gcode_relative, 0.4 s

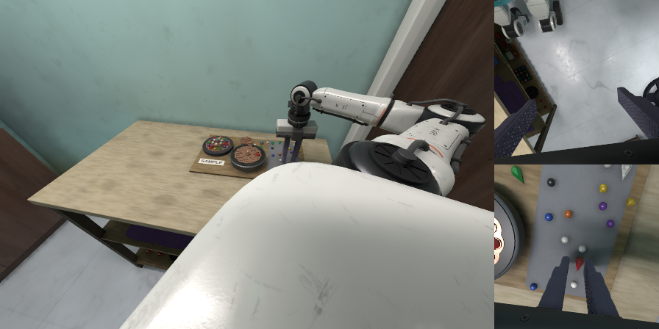R 206 -582 49, 1 0 -100, -91 -41 -1, 24. L 416 308 455, 0 0 -100, 0 100 0, 128. Base. Head -61 43. Camera 110 -73 483, 36 -64 -68, -87 -49 0

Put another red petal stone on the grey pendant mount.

T1 G91 G1 X-4.1 Y-1.0 Z-2.0 A-0.1 B0.3 C-2.7 S23.8
